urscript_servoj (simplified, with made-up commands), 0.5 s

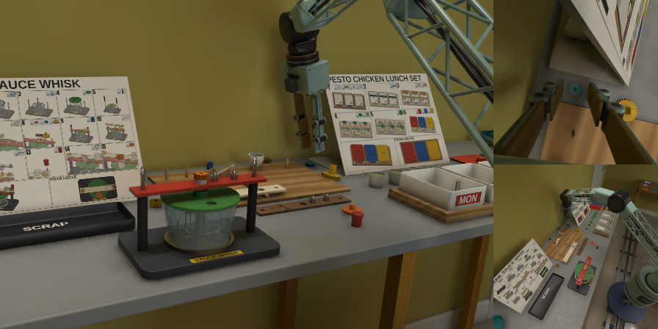R joints 103 55 57 -15 65 77, -283 -990 934, -24 -2 -97, -10 100 1, 47. Torso joints 22. Base. Camera 651 259 1303, -48 -83 -28, -87 48 6
servoj([1.8022, 0.9535, 0.9864, -0.2567, 1.1411, 1.3391])
rq_move(187)
set_torso([0.022])
set_base([0.000, 0.000, 0.0000])

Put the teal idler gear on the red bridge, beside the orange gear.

servoj([1.8034, 0.9581, 1.0099, -0.2571, 1.1069, 1.3446])
set_base([0.000, 0.000, 0.0003])
